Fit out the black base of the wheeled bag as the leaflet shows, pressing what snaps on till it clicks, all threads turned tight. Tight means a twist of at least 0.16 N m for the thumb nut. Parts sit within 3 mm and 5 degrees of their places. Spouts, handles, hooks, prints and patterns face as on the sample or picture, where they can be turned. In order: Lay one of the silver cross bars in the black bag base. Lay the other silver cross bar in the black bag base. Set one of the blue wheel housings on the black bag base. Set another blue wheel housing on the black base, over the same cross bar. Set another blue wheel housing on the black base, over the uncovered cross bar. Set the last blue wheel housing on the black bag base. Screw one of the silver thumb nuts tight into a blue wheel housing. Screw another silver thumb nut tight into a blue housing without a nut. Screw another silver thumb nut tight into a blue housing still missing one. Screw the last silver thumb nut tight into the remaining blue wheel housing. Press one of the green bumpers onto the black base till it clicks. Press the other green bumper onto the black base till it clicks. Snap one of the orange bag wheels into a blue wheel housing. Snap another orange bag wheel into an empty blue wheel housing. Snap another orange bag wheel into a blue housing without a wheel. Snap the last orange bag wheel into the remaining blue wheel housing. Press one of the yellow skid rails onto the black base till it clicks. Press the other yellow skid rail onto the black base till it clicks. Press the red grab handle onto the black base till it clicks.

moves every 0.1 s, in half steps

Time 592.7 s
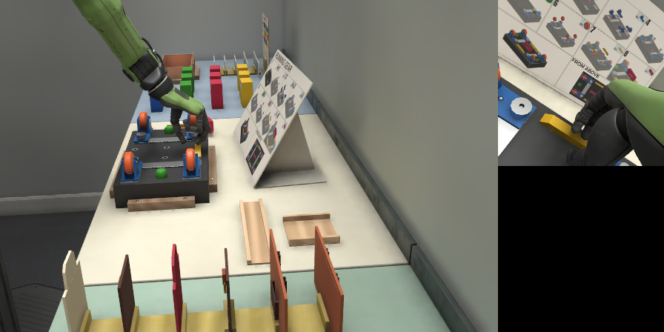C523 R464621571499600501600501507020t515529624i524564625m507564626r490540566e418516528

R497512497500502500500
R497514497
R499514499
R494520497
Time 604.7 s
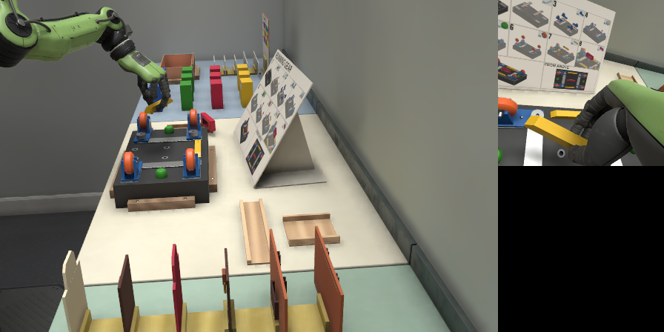C523 R443601577502599515589505456011t515534624i524559625m506560625r490542556e385547517

B500500429
B500500435
B500500442
B500500450
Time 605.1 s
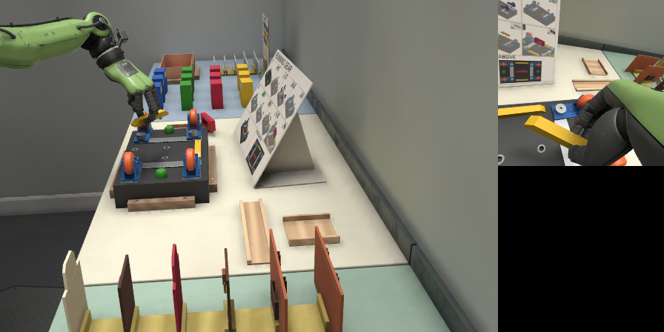C523 R440601553505599515580505440011t515534624i524559625m506560625r490542556e372547504

B500500459
B500500469
R502498502 B500500480
B500500490
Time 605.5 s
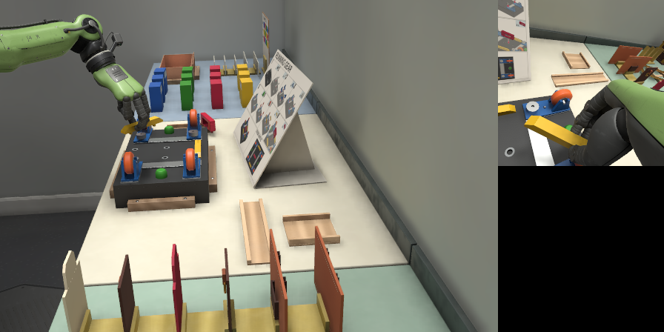C523 R438601542506599514574505433011t515534624i524559625m506560625r490542556e364547499

R501500504500498500500
hold
hold
hold
R497508508500492502500
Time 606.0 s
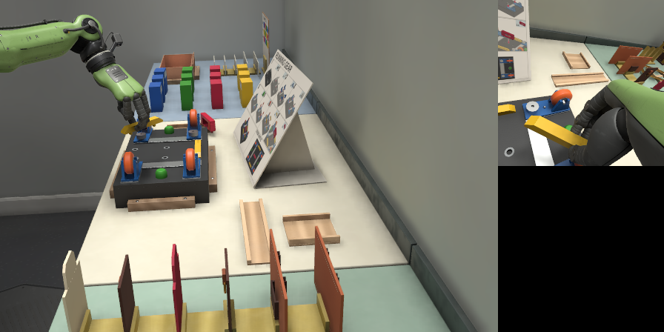C523 R438601543506599514575505434011t515534624i524559625m506560625r490542556e364547499

R494518519502480502500
R485532537502462502500
R480544552502446502500
R474548561502438498500
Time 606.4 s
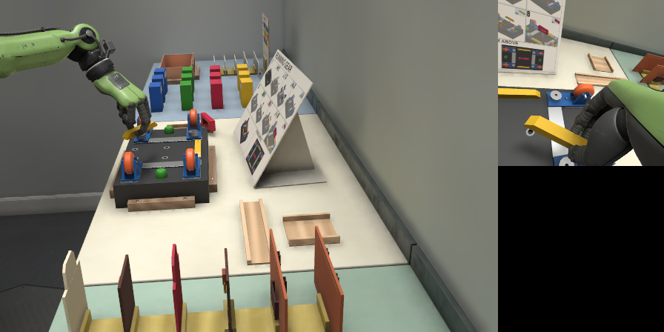C523 R435607550500599516589507455011t515534624i524559625m506560625r490542556e359550501

R470548563501434494500
R470548561499436488500
R471546555500444486500
R479542536501466490500
